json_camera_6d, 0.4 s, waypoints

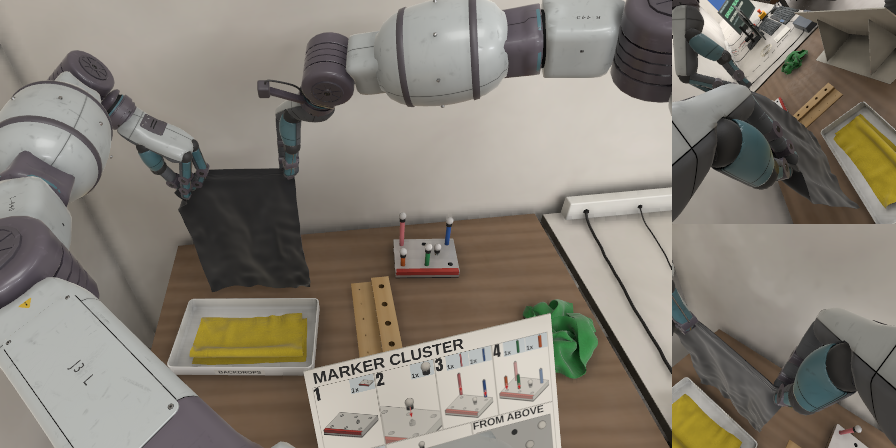R -95 -113 935, -16 84 52, -26 -55 80, 0, tips 19 47 154, 26 61 154, 6 59 154. L -297 -72 942, 7 64 76, -100 0 9, 0, tips 18 -51 153, 33 -61 155, 6 -66 157. Base. Camera 931, -6 -74 -66
{"right": {"position": [-0.095, -0.113, 0.935], "rotation": [-0.953, 0.008, -0.302, -0.257, -0.548, 0.796], "gripper": 0.000, "thumb": [0.019, 0.047, 0.154], "index": [0.026, 0.061, 0.154], "middle": [0.006, 0.059, 0.154]}, "left": {"position": [-0.297, -0.072, 0.942], "rotation": [-0.059, 0.765, -0.641, -0.996, -0.003, 0.088], "gripper": 0.000, "thumb": [0.018, -0.051, 0.153], "index": [0.033, -0.061, 0.155], "middle": [0.006, -0.066, 0.157]}, "base": [0.000, 0.000, 0.000]}

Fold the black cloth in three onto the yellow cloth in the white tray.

{"right": {"position": [-0.095, -0.104, 0.944], "rotation": [-0.953, 0.014, -0.303, -0.258, -0.560, 0.787], "gripper": 0.000, "thumb": [0.024, 0.075, 0.144], "index": [0.029, 0.044, 0.147], "middle": [0.007, 0.053, 0.150]}, "left": {"position": [-0.298, -0.066, 0.949], "rotation": [-0.056, 0.765, -0.642, -0.996, 0.000, 0.087], "gripper": 0.000, "thumb": [0.024, -0.075, 0.144], "index": [0.029, -0.046, 0.148], "middle": [0.007, -0.054, 0.151]}, "base": [0.000, 0.000, 0.000]}
